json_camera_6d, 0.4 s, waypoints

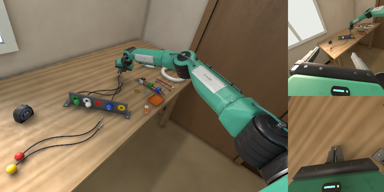R -168 -166 1107, -44 38 81, 90 15 41, 8. L -84 337 53, -34 -52 79, 78 31 54, 110. Camera 642, 20 -75 -63
{"right": {"position": [-0.168, -0.166, 1.107], "rotation": [-0.033, -0.911, 0.411, 0.899, 0.152, 0.410], "gripper": 0.008}, "left": {"position": [-0.084, 0.337, 0.053], "rotation": [0.524, -0.796, -0.303, 0.783, 0.310, 0.540], "gripper": 0.110}}

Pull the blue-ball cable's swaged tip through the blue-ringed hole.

{"right": {"position": [-0.171, -0.141, 1.100], "rotation": [-0.041, -0.925, 0.377, 0.905, 0.125, 0.406], "gripper": 0.000}, "left": {"position": [-0.084, 0.336, 0.054], "rotation": [0.526, -0.795, -0.303, 0.782, 0.311, 0.540], "gripper": 0.110}}
